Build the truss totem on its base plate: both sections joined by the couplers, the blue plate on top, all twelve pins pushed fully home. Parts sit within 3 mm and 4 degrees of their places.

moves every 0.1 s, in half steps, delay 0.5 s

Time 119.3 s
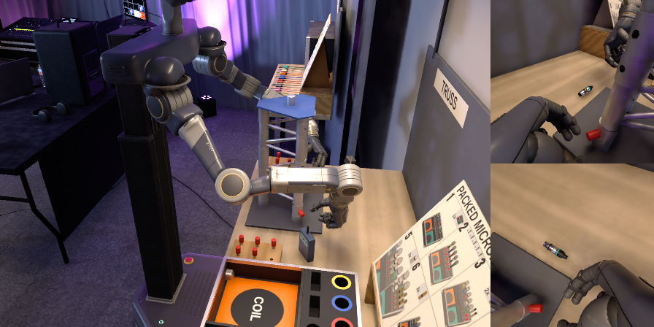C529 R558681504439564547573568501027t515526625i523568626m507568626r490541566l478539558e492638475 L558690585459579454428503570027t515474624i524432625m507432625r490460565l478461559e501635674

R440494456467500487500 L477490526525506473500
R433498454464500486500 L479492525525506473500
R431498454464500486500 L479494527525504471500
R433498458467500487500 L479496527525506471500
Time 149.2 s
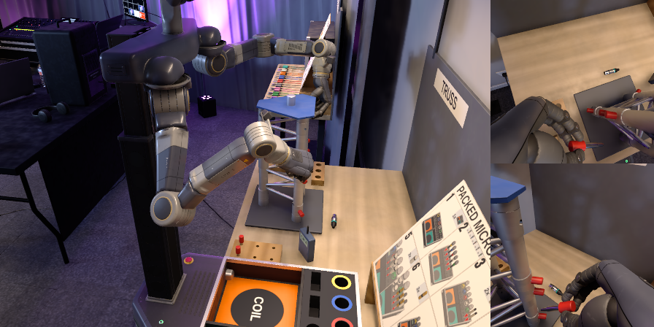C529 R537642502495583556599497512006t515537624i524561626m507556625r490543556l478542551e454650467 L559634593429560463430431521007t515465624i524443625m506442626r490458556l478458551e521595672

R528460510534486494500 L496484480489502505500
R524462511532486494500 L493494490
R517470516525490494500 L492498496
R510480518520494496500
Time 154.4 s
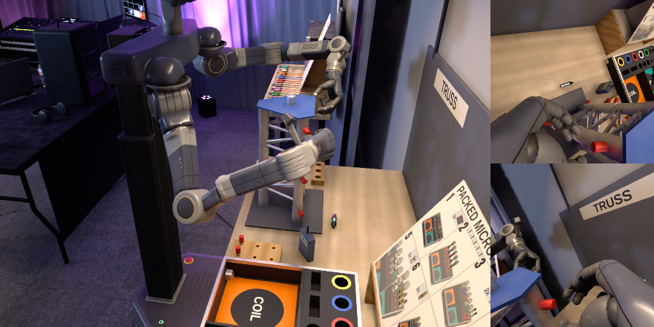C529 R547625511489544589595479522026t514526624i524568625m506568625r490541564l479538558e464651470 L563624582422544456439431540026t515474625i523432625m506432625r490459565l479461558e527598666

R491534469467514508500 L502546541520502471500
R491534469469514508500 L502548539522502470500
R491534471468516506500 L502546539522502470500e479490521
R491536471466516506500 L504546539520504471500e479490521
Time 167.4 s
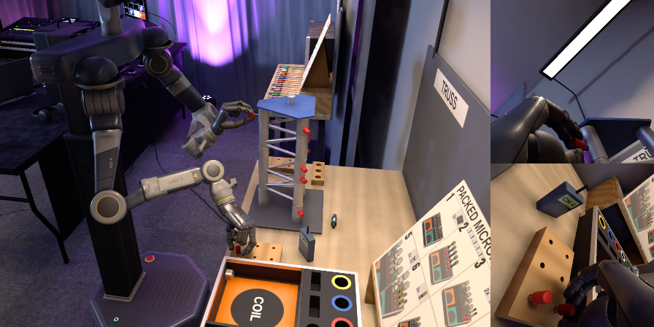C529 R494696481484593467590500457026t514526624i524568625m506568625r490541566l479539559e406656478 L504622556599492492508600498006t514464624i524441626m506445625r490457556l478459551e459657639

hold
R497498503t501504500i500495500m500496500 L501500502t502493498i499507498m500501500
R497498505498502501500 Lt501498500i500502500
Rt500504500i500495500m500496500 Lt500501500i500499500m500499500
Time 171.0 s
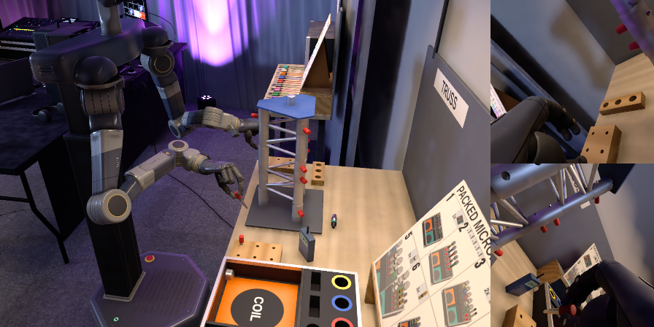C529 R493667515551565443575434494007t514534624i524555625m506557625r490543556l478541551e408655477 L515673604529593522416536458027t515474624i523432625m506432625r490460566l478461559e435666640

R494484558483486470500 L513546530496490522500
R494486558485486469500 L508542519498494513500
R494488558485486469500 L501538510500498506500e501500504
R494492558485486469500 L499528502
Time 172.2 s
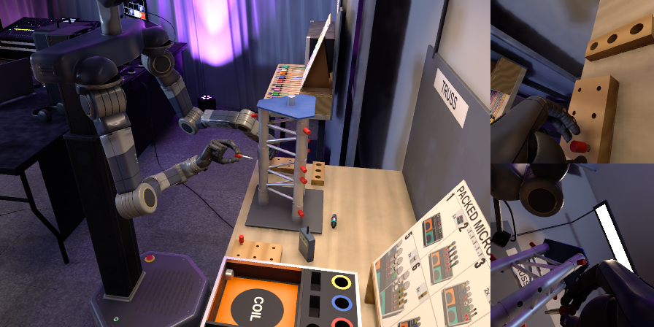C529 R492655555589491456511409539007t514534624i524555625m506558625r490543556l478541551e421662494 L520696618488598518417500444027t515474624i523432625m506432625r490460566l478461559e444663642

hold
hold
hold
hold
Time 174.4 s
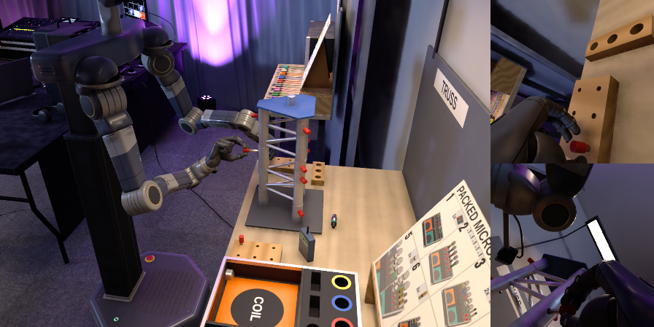C529 R499655557590486459506409542007t515534624i524556626m506558625r490543556l478541551e424662497 L520696618489598518417500444027t515474624i523432625m506432625r490460566l478461559e444663642

R510498497
R510498497
R508500498
R508500498
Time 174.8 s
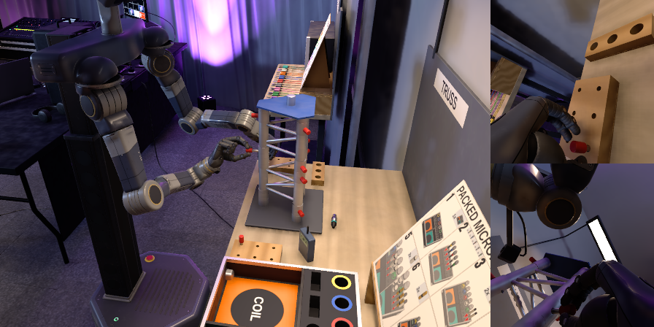C529 R502655557590486459505409542007t515534624i524556626m506558625r490543556l478541551e425662498 L520696618489598518417500444027t515474624i523432625m506432625r490460566l478461559e444663642

R510498497
R508498498
hold
hold
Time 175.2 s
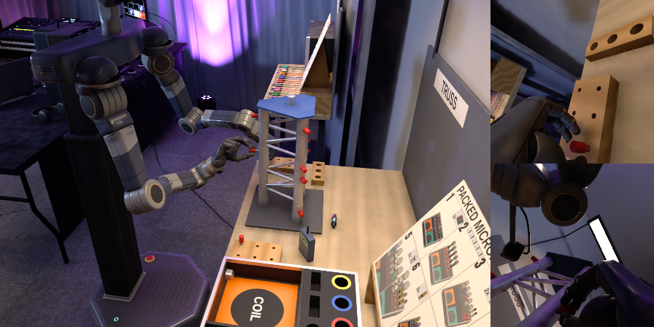C529 R504655556590486459506409542007t515534624i524556626m506558625r490543556l478541551e426661498 L520696618488598518417500444027t515474624i523432625m506432625r490460566l478461559e443663642

R500500500t500506498m500497499 L498500499t500497500i500502500m500503500
Rt500502500i499499500m500499500 L497502497498498501500t500495500i500504500m500504500
Rt500499500i500501500m500501500 Lm500504500
Rt501498500i500502500m500502500 Lt500496500i500504500m500504500
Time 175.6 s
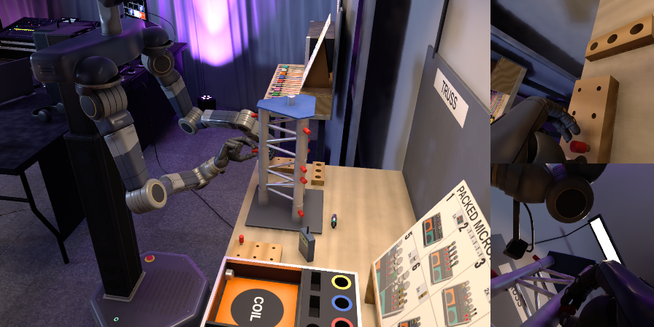C529 R506655556590486459505409542007t515534624i524555626m506558625r490543556l478541551e427661498 L520696618489598518417500444027t515474624i523432625m506432625r490460566l478461559e443663642

Rt501497500i500503500m500503500 Lt500496500i500504500m500504500
Rt500496500i500505500m500504500 Lt500496500i500504500m500504500
R492498500t500493500i500511500m500508500r500498504l500499503 Lt500496500i500504500m500504500
R482498503t500495500m500506500r500499504 Lt500496500i500504500m500504500
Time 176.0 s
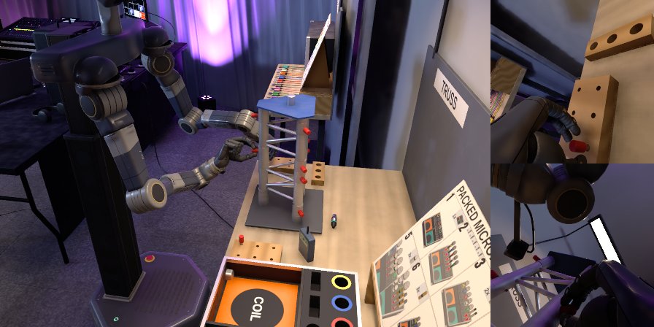C529 R506655556590486459505409542008t515534624i524556626m506558625r490543556l478541551e427661498 L520696618488598517418500443021t515471624i523434625m506435625r490460566l478461559e444663642

R470500505i500506500m500504500r500497504l501497504 Lt500498500i500505500m500504500
R463500502501502504500r500499505l501499505 Lt500499500i500501500m501500500
R468498489503502512500r500499505 Lt500494498i500501499m500501499
R475498472503502518500r500501503 Lt501489496i499503498m500503498r500500498l501500498
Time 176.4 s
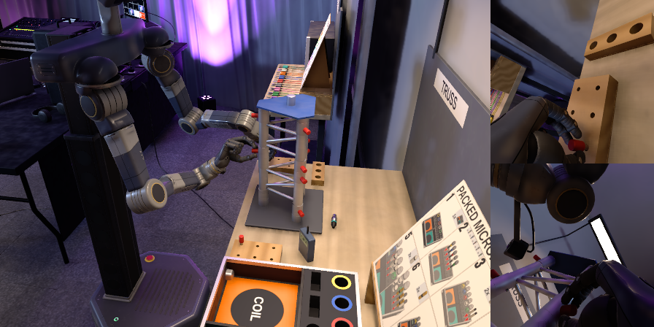C529 R507655556590486459506409542016t515530624i524560626m506562625r490543556l478541551e426661498 L520696618488598517418500443012t515466624i523439625m506440625r490460566l478461559e444663642

R485496454505504526500r500500502l500500502 Lt501487496i499505498m499505498r500500497
R494494443507506531500l500500501 L499496498t501489497i499506498r500500497l501500497
R497496438508506535500r500500501 L498488499t501490497m500505498r500500497
R497498440508506535500 L498478499r500500497l501500498
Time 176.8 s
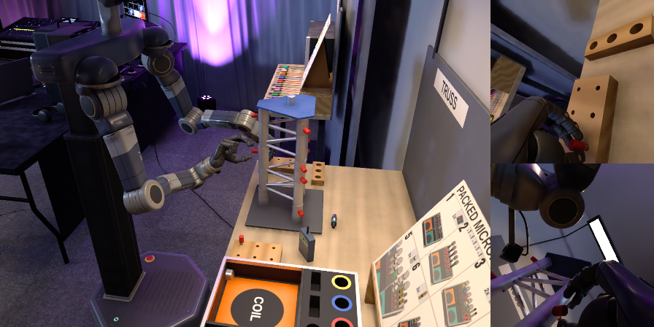C529 R500655557590489458508409542027t515526624i524568626m506567625r490540563l479539557e423662496 L520696618488598517418500443010t515466625i524441626m506442625r490460566l478461559e444663642

R496504443508506535500 L497462497501502498500r500500497l500500498
R496512443508506535500e474476455 L494452493501502496500
R498516444508506533500e472478460 L489454484502506487500r500500497l500500498
R498520444508506533500 L484464473504510478500
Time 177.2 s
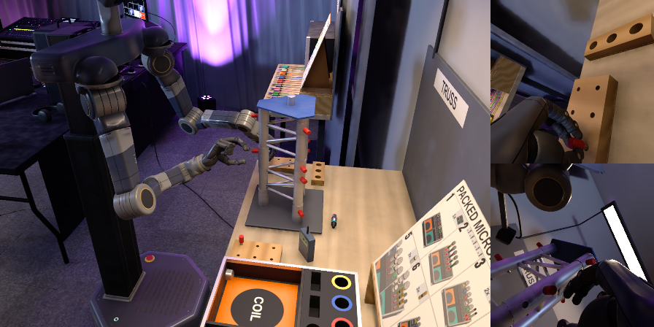C529 R498655546589509455528411537027t515526624i524568626m506567625r490540565l479539559e419657484 L520696618488598517418500443007t515463624i524440625m506442625r490460563l479461557e444663642

R498522444508506535500 L477474465504512472500r500499498l500499498
R499522446508506535500 L473482458505512467500
R499524446508504535500 L473484456507514467500e437518483
R499524448508504533500 L473486458507514467500r499499499l500499499e429518477
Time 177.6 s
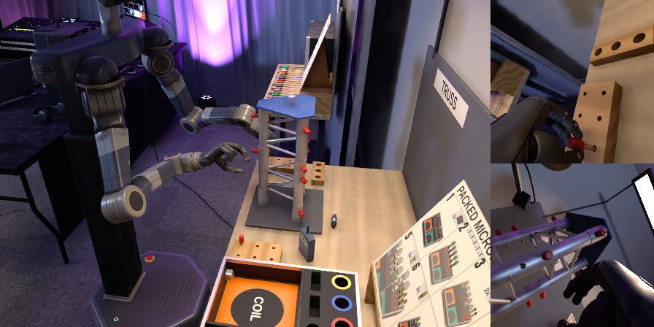C529 R497658533581536453552420530027t515526624i524568626m506568625r490540566l479539560e414652474 L519688617491598517417502444007t515463624i524440625m506442625r491460560l479461554e445663642

R500522456507504529500 L477488465504512472500e428516473
R501520466505504524500 L483488470503510476500e457506494
R500518471504504522500 L484488473504508478500i499507498r500498499l500499499e497494526
R501526466505504526500 L481490470503510474500e522488548
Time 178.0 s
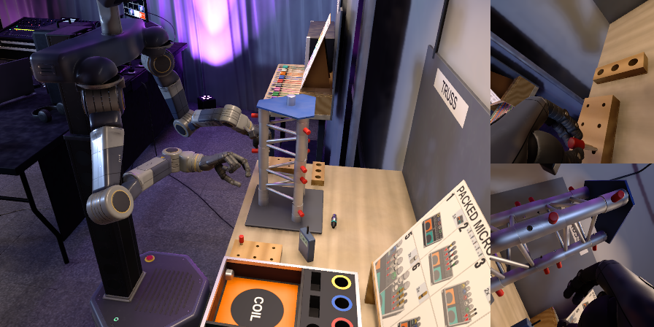C529 R497665520564561453575438522027t515526624i524568626m506568625r490540566l479539560e409646467 L515682607518596521415526454007t515463624i524440625m506442625r491460558l479460552e433667639

R501534462507506531500 L475490464504514470500e534486551
R500538458506506534500 L471488458507514467500e534486538
R500540458508504535500 L473488456507514467500e530488523
R502542458508504535500 L473488456505516467500e524492512
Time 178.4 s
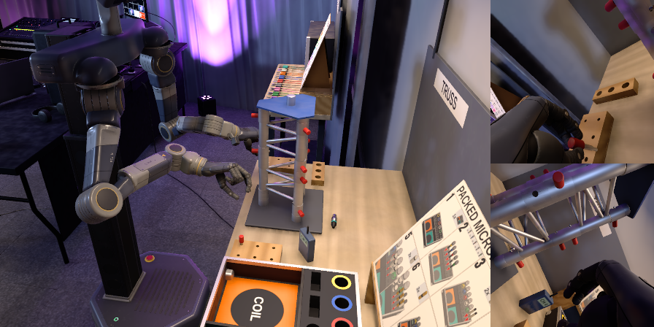C529 R496670512551573455585451518027t515526624i524568626m506568625r490540566l479539560e406641463 L512679601536591522418542461007t515463624i524440625m506442625r490459557l478459552e424668639

R502542458508506535500 L475488457504516465500
R500540465507506529500 L475488457506514465500
R500540473505504524500 L475488457507514467500
R499540482504502515500 L473488458505514467500t502491497
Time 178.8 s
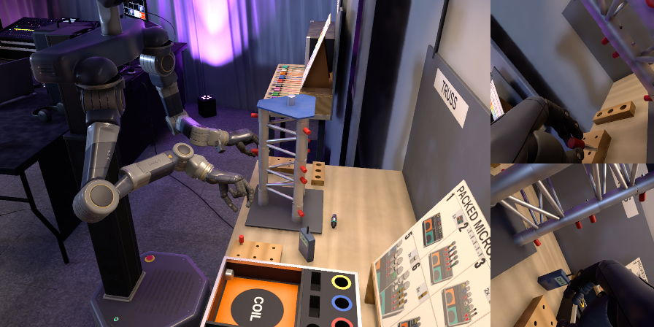C529 R496678503531585457595472513027t515526624i524568626m506568625r490540566l479539560e406636459 L508676592559578521427562471006t515463624i524441625m506442625r490457556l478458551e431665647

R500536492 L476488459504514465500
R498530499501500502500 L476488459506514465500
R498520501 L476488461506514465500
R497510503 L478488461505514467500
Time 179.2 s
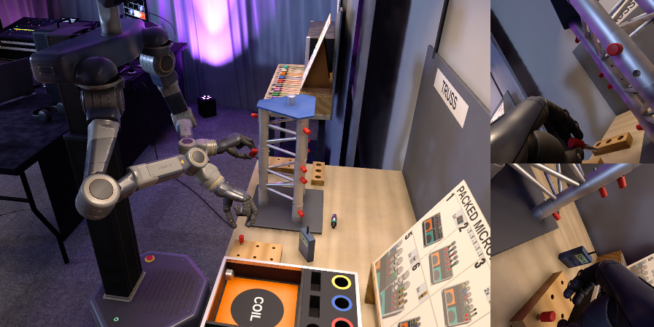C529 R496689494506592461600497508027t515526624i524568626m506568625r490540566l479539560e410632457 L503672581581557515446582483006t515463624i524441625m506442625r490457556l478458551e435665647

L480488460505516467500e487506477
L480488460504514465500
L481488462504514465500
L486492467506512471500
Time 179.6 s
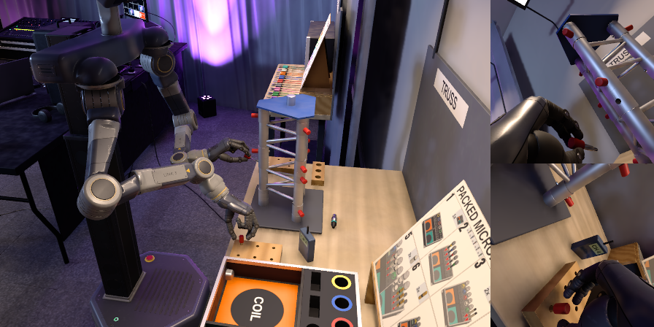C529 R496695493503593463600500507027t515526624i524568626m506568625r490540566l479539560e410634458 L498669573593536509465593490006t516463624i524441625m506443625r490457556l478458551e436666643

L497494474504510478500
L504496484502506487500
L507498494
L506498500500502500500
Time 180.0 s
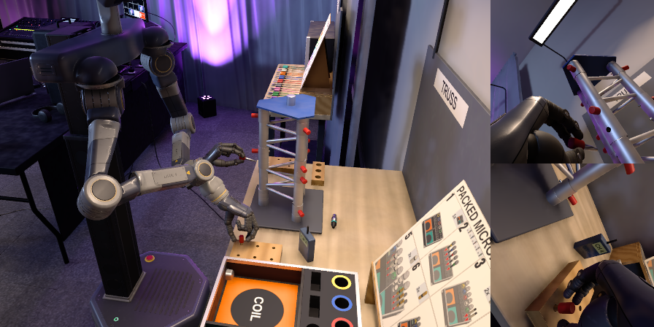C529 R496696493503593463600500507027t515526624i524568626m506568625r490540566l479539560e410634458 L494665562600507498493600497006t516463624i524441625m506443625r490457556l478458551e432667637

hold
hold
hold
hold
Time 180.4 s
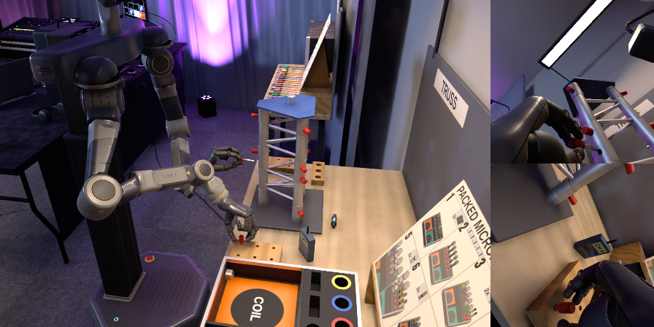C529 R496696493503593463600500507027t515526624i524568626m506568625r490540566l479539560e410634458 L494664558600497493503600500006t516463624i524441625m506443625r490457556l478458551e429668634

hold
hold
R499498504 L497498503
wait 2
L499498502
hold
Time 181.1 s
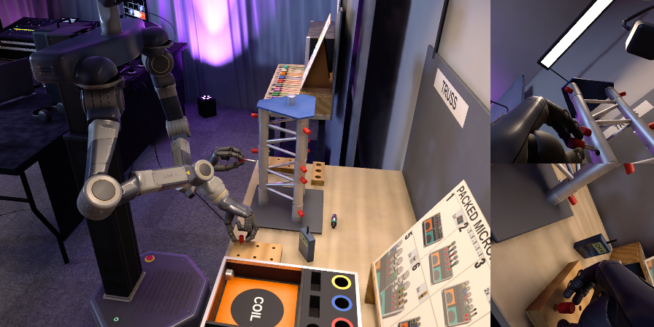C529 R496696493503593463600500507027t515526624i524568626m506568625r490540566l479539560e410634458 L495664558600497493503600499006t516463624i524441625m506443625r490457556l478458551e429668634

L503502503499496496500e504502491
L506504500498488494500e514502475
L506502498499490496500
L508500498
L511500501500498500500e507498494
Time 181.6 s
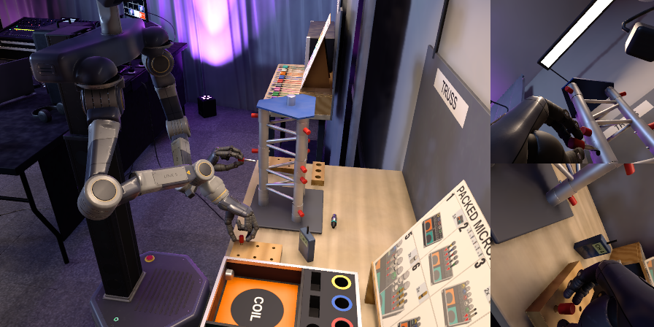C529 R496696493503593463600500507027t515526624i524568626m506568625r490540566l479539560e410634458 L495664558600497493503600499006t516463624i524441625m506443625r490457556l478458551e430668634

L509500502e500500494
L508498500
L508498500
L511498501
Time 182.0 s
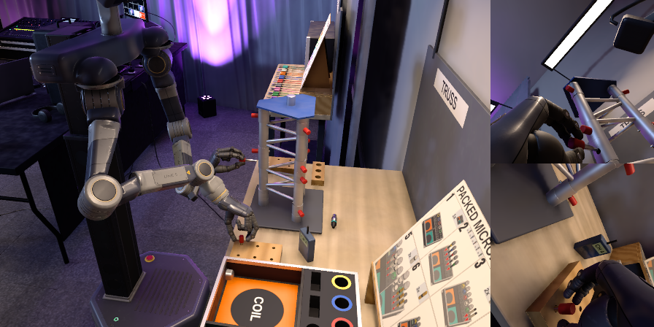C529 R496696493503593463600500507027t515526624i524568626m506568625r490540566l479539560e410634458 L497665557600494499506600499006t516463624i524441625m506443625r490457556l478458551e433668630

L511498501
L508500500
L508500500t503490497i498507497
L510498499
